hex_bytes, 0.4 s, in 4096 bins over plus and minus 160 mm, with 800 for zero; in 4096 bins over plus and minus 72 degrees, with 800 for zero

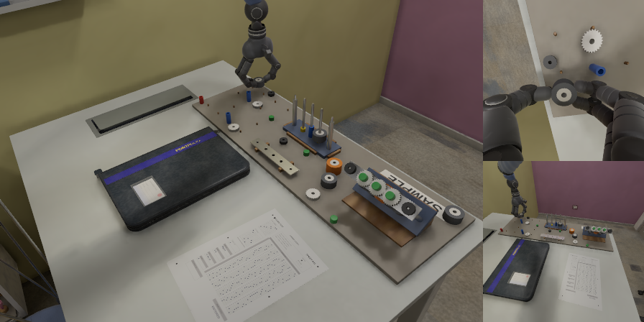R 19 654 1204, -1 100 0, -92 -1 -38, 32, tips 0 -29 158, 15 26 160, -15 25 160. Base. Camera 705, -4 65 76, 100 7 0

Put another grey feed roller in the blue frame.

BEC7E25D37FB7FE7B3E27800800800800800800800800800800800800
